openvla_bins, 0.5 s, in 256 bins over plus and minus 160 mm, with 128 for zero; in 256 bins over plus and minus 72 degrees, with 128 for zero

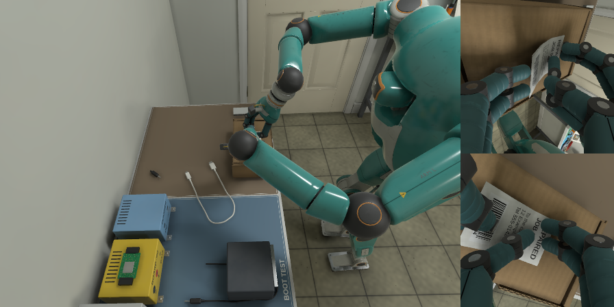R 73 -74 954, -41 56 72, -47 -80 36, 7, tips 0 -12 145, 12 12 147, -12 12 146. L 75 -34 898, 19 -6 98, -7 -100 -5, 14, tips 0 16 145, 12 -15 147, -12 -15 146. Base. Camera 763, -5 -65 -76

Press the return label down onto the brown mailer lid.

128 128 128 128 128 128 48 128 128 128 128 128 128 128 128 128 128 135 118 128 128 128 28 128 128 128 128 128 128 128 128 128 128 128 128
